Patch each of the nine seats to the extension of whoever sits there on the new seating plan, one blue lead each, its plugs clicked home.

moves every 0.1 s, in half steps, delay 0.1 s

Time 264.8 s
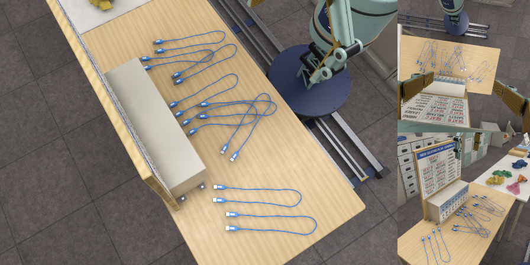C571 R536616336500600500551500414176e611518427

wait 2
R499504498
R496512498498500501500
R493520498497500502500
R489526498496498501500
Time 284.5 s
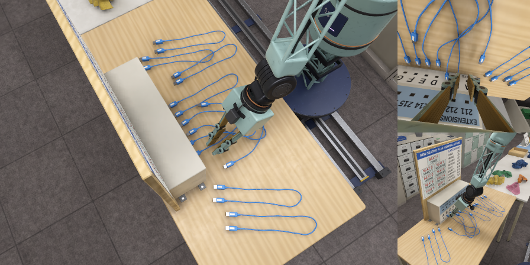C571 R512747324457586473553500415026e574563379

R574546472
R556544478500498500500
R533536488
R517532492
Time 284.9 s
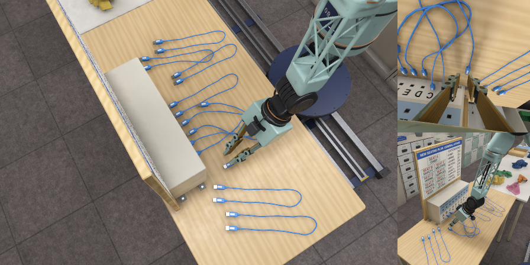C571 R525756319457586473553501415026e579569369

R506522495500498497500
R502512499
R500504500
hold
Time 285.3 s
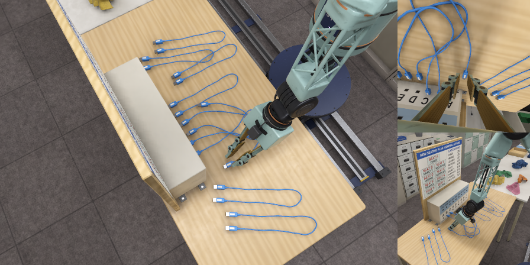C571 R525759319458587473554500416026e578572367

hold
hold
R500512493500510500500
R499526488500516500500
R500530490500512500500
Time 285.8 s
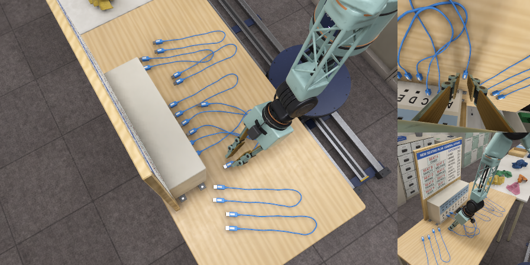C571 R525760318457587475550500413026e579574364

R499524498
R500514500
R502510499
hold
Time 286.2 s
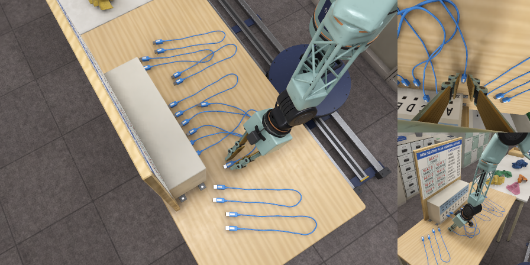C571 R525765317456587477547500412026e578578362

R500500500
hold
R500500500500502500474
hold
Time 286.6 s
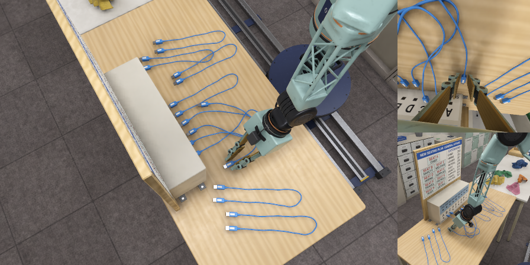C571 R525765317456587476547500412026e578578362

R500500500500500500500
hold
hold
hold
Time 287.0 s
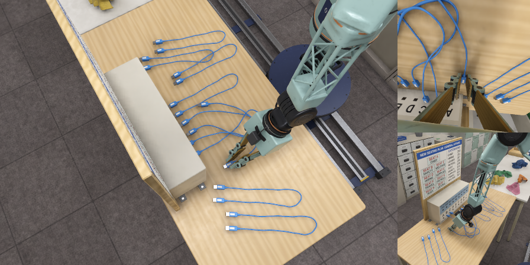C571 R525765317456587477547500412015e578578362

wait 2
R496476501
R488450507
R468426517502498499500
R448420527502496499500
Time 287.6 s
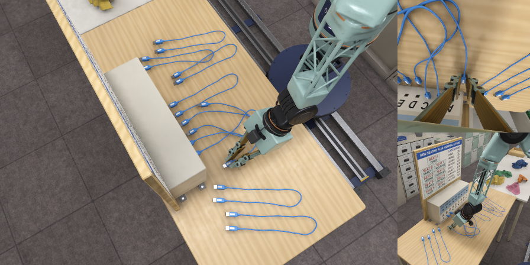C571 R524758318456586476547500412015e579570368

R434416532502494499500
R431414532500494500500
R436424528500496500500
R442436526500498500500
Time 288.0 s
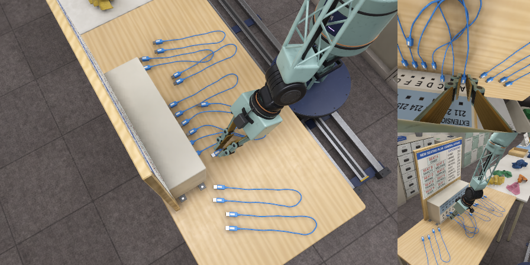C571 R510741324457587475551500414015e575558384

R453452521
R462470513500500503500
R474492502
R480506493
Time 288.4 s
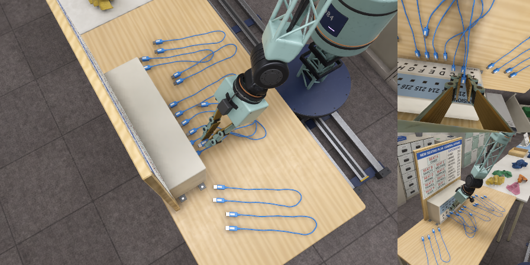C571 R501732328458587474552500414015e573554390

R487510492
R494506495
hold
R499500498
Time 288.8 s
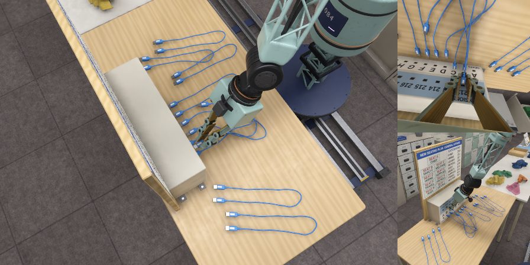C571 R499733327457587474551500414015e572556389

hold
hold
R496500498
R494498495
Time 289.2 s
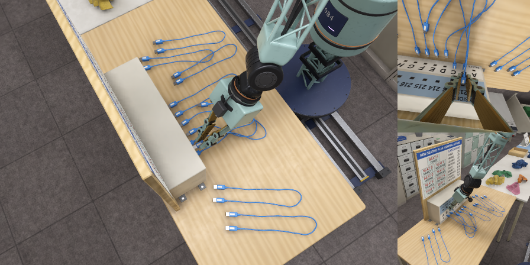C571 R498733327457586474551500414015e572556389

R491500494
R487498492
R484498489
R482498489
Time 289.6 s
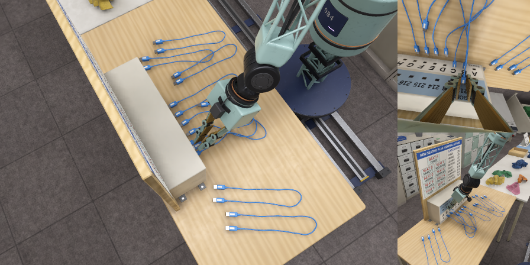C571 R496733325457587475551500414015e571557389

R479498488
R478498487
R479498486
hold
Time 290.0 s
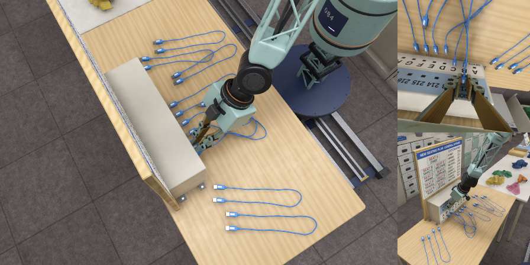C571 R495733324459588475552500414015e570557389

hold
R494498495
R499498498498500504511
R500498500
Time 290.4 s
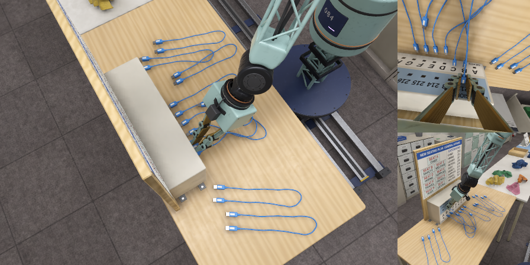C571 R495734325458587474552500414015e570557389

hold
hold
R503496500
R506480505
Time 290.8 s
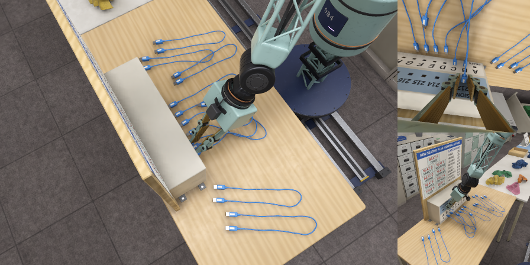C571 R495733325457586474551500414026e570557389

R511464514
R515468534502502499500
R515492554502506499500
R510520570500510500500
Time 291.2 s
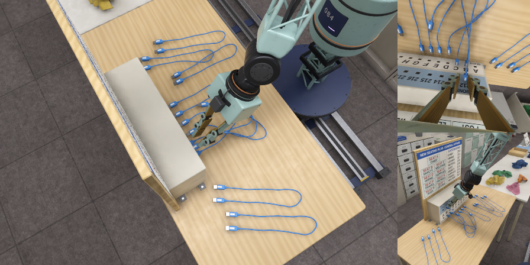C571 R497727331456586475550500413026e573551394

R510544583500514500500
R510558593502516499500
R509560598502518499500
R511560602502520499500
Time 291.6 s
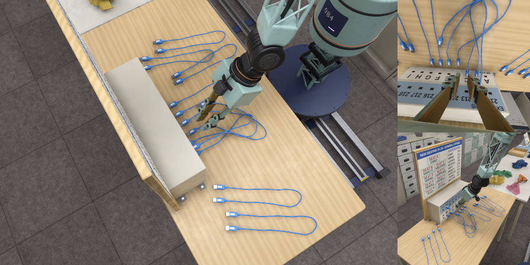C571 R500737349454586479541499409026e568554395

R509562601503520500500
R509560596503518500500
R508554587503516500500
R507548570504514499500
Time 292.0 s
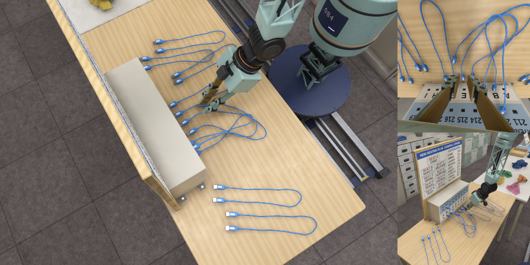C571 R502749369452586484529498404026e558560396

R506544551504510499500
R501538532
R500530517503504500500
R502520506
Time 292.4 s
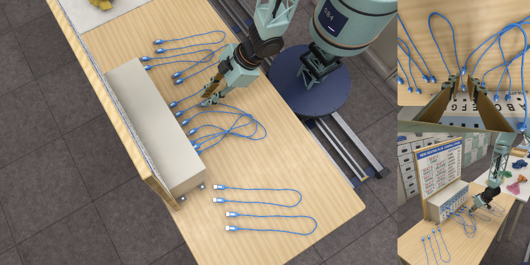C571 R502757376452587487525499403026e553567395

R501512502
hold
hold
hold
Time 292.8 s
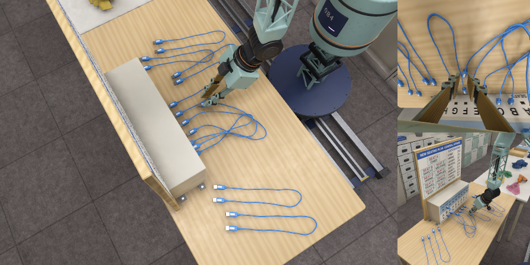C571 R502759377451587488524500403026e552568394

R502512499500508500500
R502524499500514500500
R502526499500512500500
R502520499500506500500
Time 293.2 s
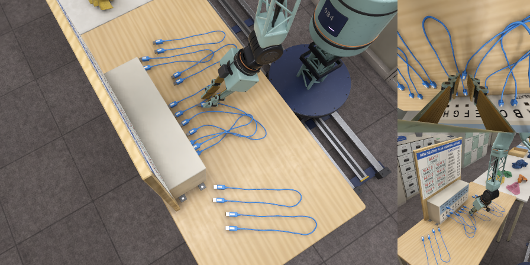C571 R503763376451587491517500402026e552572390

R502512499
hold
R501502502
hold
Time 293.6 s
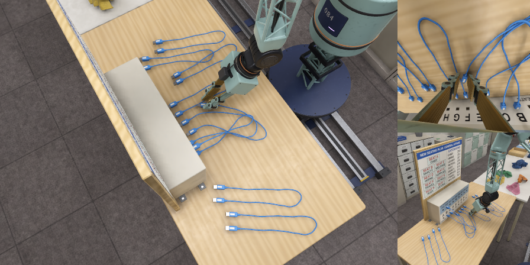C571 R503764376451587492517500401026e551573389

R500502500500500500474
hold
hold
hold
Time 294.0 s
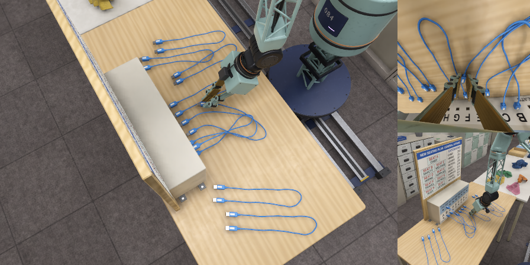C571 R503765376451587492517500401015e551574389

hold
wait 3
R499478496
R498454487500496500500
R494434462502488499500
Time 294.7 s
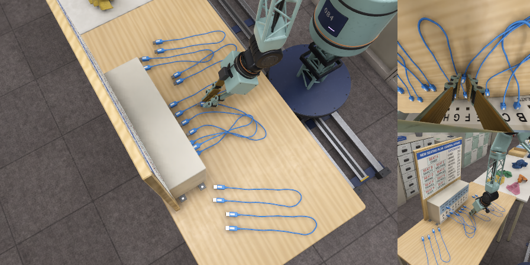C571 R503762376450586491517500401015e554570391

R486432435502480499500
R483432418500474500500
R482432413497470500500
R482434413497470500500
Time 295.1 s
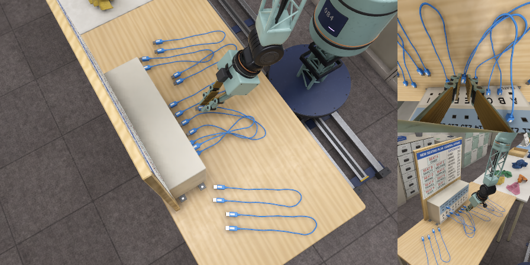C571 R500748362453587485531501405015e562559394

R482436413497470500500
R484442422497476500500
R484450432497482500500
R486462445496488501500
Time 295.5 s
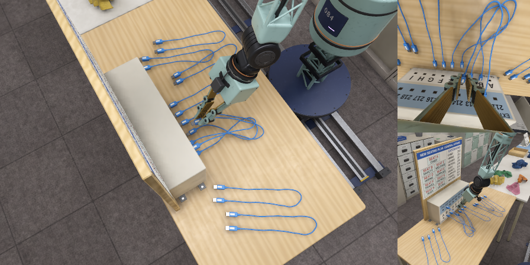C571 R497735345457587477548501412015e568553397

R489476458
R491494474
R488506484
R487506492
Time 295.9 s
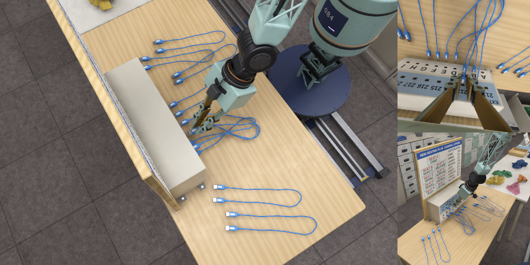C571 R495732338458587474551500414015e568553396

R492504496
R497500500
hold
hold
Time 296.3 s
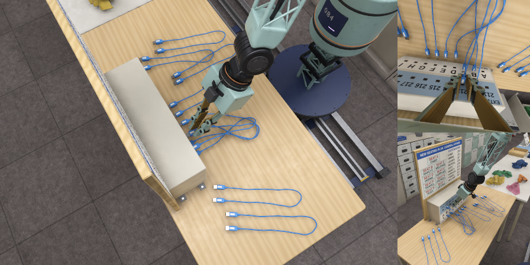C571 R493732337457587474552500414015e567554396

hold
R496502498
R494502495
R490500493
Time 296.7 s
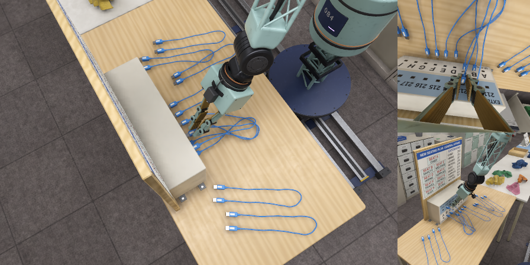C571 R492733337457587474552500414015e567554396

R487498492
R486498491
R479498486
R471500482
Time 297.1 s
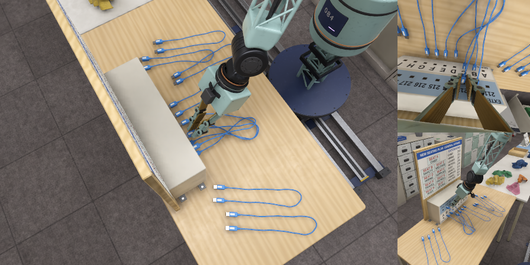C571 R492733336459588475551499414015e566554396

R466500478
hold
R472498479
R479498486
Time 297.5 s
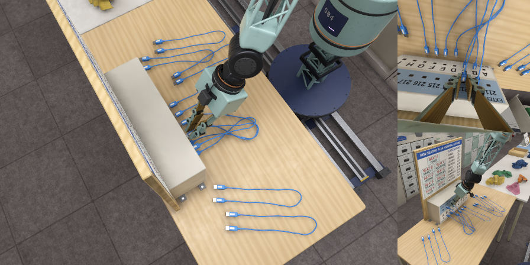C571 R490733335460588475551499414015e565555396

hold
R482496486
R490498493500500503500
R499500498500500500511
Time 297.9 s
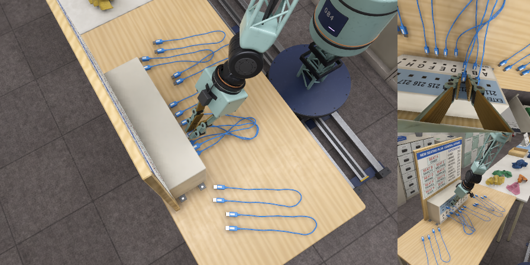C571 R490733335459588475551499414015e566555395

R503500500
hold
hold
hold
